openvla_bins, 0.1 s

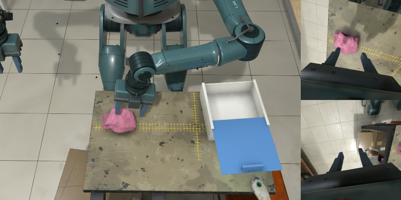R -424 -96 1104, 0 60 80, 100 -6 5, 46. L -63 34 1108, -19 58 79, 98 11 16, 64. Base. Camera 994, 0 -59 -81

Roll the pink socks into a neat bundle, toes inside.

128 128 128 128 128 128 108 126 132 136 128 123 122 148 128 128 128
